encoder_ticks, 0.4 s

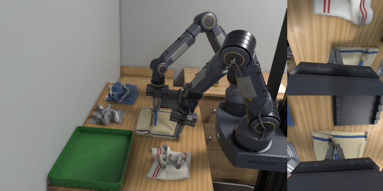R joints -21 43 -3 93 -22 52 -59, 484 -71 40, 0 0 -100, -100 -5 0, 12. L joints -2 29 18 129 -64 35 -17, 375 126 20, 21 0 -98, 98 -1 21, 2. Torso joints 485. Base. Camera 418 1105 706, 10 -88 -46, -99 -13 2
1804,2541,2010,3110,1802,2637,1376,12,2025,2373,2257,3518,1317,2448,1852,2,485,0,0,2048

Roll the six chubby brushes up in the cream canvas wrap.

1809,2521,2014,3103,1805,2663,1363,7,2025,2373,2257,3518,1317,2447,1852,0,485,0,0,2048
